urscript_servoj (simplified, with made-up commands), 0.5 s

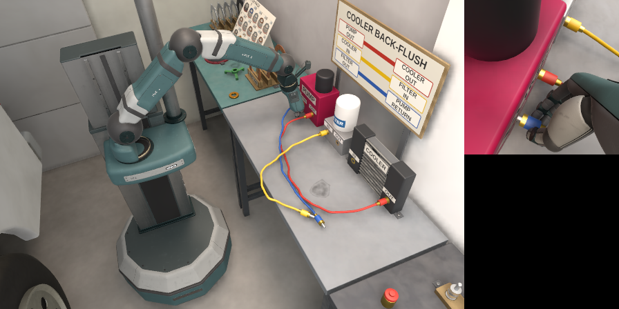R joints -91 42 81 45 104, 25 645 810, -59 31 -75, 77 -6 -63, 11, tips 14 32 124, 20 58 125, 4 57 125. Torso joints 482. Base. Camera 1035 120 1696, -69 16 -71, 32 94 -10
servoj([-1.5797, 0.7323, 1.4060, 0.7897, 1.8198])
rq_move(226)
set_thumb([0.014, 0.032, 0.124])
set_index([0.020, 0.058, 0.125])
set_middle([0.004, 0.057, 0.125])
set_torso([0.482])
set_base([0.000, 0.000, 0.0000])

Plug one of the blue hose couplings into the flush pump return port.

servoj([-1.5844, 0.7830, 1.3241, 0.8061, 1.8246])
rq_move(255)
set_thumb([0.019, 0.066, 0.109])
set_index([0.020, 0.035, 0.114])
set_middle([0.005, 0.046, 0.120])
set_base([0.000, 0.000, -0.0004])
